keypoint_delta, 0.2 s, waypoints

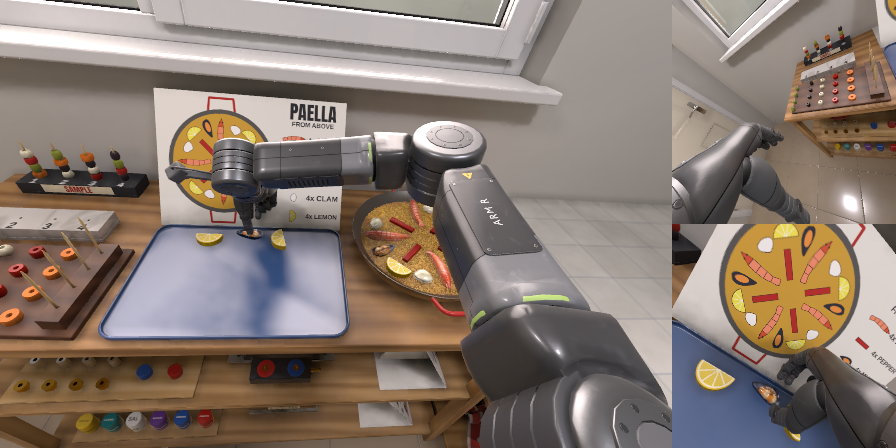R -146 426 487, 0 100 0, -3 0 100, 37, tips 15 21 124, 24 73 126, 6 73 125, -10 40 66, -21 39 59. L -545 240 -46, 0 100 0, 62 0 -78, 96, tips 15 12 123, 21 -106 124, 4 -106 125, -13 -107 122, -28 -104 102. Base. Head -39 34. Camera 480, 6 65 76, 100 -10 0

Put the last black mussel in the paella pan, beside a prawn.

R497510501496499508505499490t501505499i500496500m500498499r500499499l500500500 L501500501499499499499499499 B500500500 E501500
